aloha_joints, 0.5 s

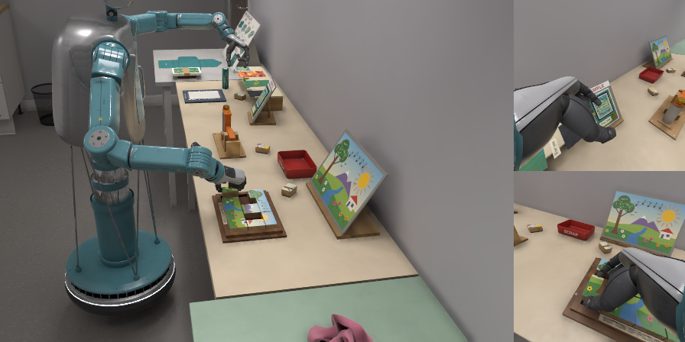R joints -7 54 23 85 95 -64 -16, 413 -486 54, 0 52 -86, 100 -1 0, 29, tips 15 16 124, 15 76 125, 6 45 63. L joints 87 63 -78 84 119 -54 3, 557 271 231, -19 -54 -82, -94 34 0, 35, tips 15 -12 124, 15 -81 125, 6 -43 74. Torso joints 296. Base. Camera 208 -1835 842, 18 86 -47, 98 -19 3
[1.527, 1.097, -1.362, 1.471, 2.070, -0.944, 0.047, 0.36, 0.015, -0.012, 0.124, 0.015, -0.081, 0.125, 0.006, -0.043, 0.074, -0.125, 0.940, 0.405, 1.476, 1.652, -1.119, -0.279, 0.30, 0.015, 0.016, 0.124, 0.015, 0.076, 0.125, 0.006, 0.045, 0.063, 0.296, 0.000, 0.000, 0.000]

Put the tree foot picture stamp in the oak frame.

[1.527, 1.097, -1.362, 1.471, 2.070, -0.944, 0.047, 0.36, 0.015, -0.012, 0.124, 0.015, -0.081, 0.125, 0.006, -0.043, 0.074, -0.119, 0.924, 0.391, 1.457, 1.647, -1.110, -0.305, 0.15, 0.016, 0.033, 0.121, 0.017, 0.059, 0.122, 0.006, 0.044, 0.063, 0.296, 0.000, 0.000, 0.000]
